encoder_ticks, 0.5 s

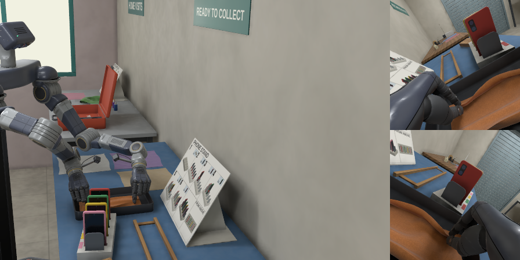R joints 14 81 -130 99 41 -103 162, 462 -182 30, 32 -20 -93, 48 -81 34, 0, tips 16 38 125, 17 51 126, 6 45 63, -10 43 56, -22 42 51. L joints -8 49 -16 39 65 -56 -58, 624 -86 33, 2 -38 -93, -48 81 -34, 0, tips 16 -38 125, 17 -51 126, 6 -45 63, -10 -43 56, -22 -42 51. Torso joints 572. Base. Camera 1176 -1644 820, -19 94 -28, 98 21 4
2213,2967,570,3176,2510,875,3895,0,16,38,125,17,51,126,6,45,63,-10,43,56,-22,42,51,1961,2604,1866,2495,2782,1410,1383,0,16,-38,125,17,-51,126,6,-45,63,-10,-43,56,-22,-42,51,572,0,0,2048

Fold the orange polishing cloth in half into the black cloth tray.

2229,2995,621,3221,2541,864,3875,0,20,74,106,24,16,105,6,45,63,-11,42,56,-21,41,51,1984,2604,1841,2565,2729,1356,1474,0,20,-75,106,24,-16,105,6,-44,64,-11,-42,56,-21,-41,51,572,0,0,2048
